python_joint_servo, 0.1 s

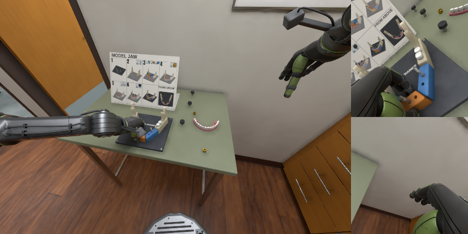R joints 122 69 -86 110 -103 104 -116, 440 -373 1156, 1 -1 -100, 87 -50 1, 96, tips 15 -12 123, 21 106 124, 4 106 125, -13 107 122, -28 104 102. L joints 99 52 -111 126 49 -58 71, 453 145 900, 3 0 -100, -95 30 -3, 18, tips 15 -30 124, 23 -63 125, 7 -63 126, -10 -43 56, -22 -42 51. Torso joints 382. Base. Head -3 44. Camera 104 -5 1354, 72 -3 -70, -5 -100 0
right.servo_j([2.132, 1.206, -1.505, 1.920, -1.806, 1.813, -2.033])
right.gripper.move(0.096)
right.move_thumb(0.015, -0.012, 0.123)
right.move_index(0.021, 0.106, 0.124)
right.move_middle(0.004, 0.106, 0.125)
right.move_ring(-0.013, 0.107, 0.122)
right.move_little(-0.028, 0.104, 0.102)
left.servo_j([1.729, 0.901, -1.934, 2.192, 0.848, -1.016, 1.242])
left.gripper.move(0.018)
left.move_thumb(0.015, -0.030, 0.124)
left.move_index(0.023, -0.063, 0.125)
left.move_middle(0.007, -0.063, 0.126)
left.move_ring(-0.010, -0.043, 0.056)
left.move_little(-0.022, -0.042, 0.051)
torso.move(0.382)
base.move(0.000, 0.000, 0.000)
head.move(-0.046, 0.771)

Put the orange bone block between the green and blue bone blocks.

left.servo_j([1.716, 0.901, -1.937, 2.189, 0.831, -1.011, 1.247])
left.gripper.move(0.004)
left.move_thumb(0.018, -0.055, 0.115)
left.move_index(0.022, -0.052, 0.121)
left.move_middle(0.006, -0.049, 0.120)
left.move_ring(-0.011, -0.043, 0.056)
